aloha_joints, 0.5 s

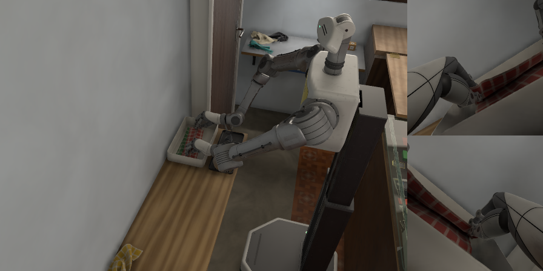R joints 42 47 -104 70 -58 -59 151, 654 -288 52, 67 0 -74, 74 11 66, 0, tips 18 46 135, 28 53 135, 6 52 136, -12 52 132. L joints 52 4 -117 57 -22 -77 141, 635 -85 50, 66 -7 -75, -75 0 -66, 0, tips 17 -43 135, 21 -55 136, 7 -52 135, -11 -51 131. Torso joints 911. Base. Camera 178 1222 1371, 21 -72 -66, -96 -29 1
[0.909, 0.075, -2.049, 1.003, -0.389, -1.343, 2.460, 0.00, 0.017, -0.043, 0.135, 0.021, -0.055, 0.136, 0.007, -0.052, 0.135, -0.011, -0.051, 0.131, 0.727, 0.822, -1.815, 1.215, -1.009, -1.026, 2.641, 0.00, 0.018, 0.046, 0.135, 0.028, 0.053, 0.135, 0.006, 0.052, 0.136, -0.012, 0.052, 0.132, 0.911, 0.000, 0.000, 0.000]

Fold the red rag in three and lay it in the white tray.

[0.878, 0.076, -2.029, 1.013, -0.432, -1.369, 2.444, 0.00, 0.020, -0.071, 0.122, 0.021, -0.037, 0.128, 0.006, -0.044, 0.131, -0.011, -0.052, 0.131, 0.701, 0.823, -1.811, 1.233, -1.009, -1.064, 2.636, 0.00, 0.021, 0.074, 0.122, 0.021, 0.038, 0.129, 0.006, 0.043, 0.131, -0.012, 0.052, 0.132, 0.911, 0.000, 0.000, 0.000]
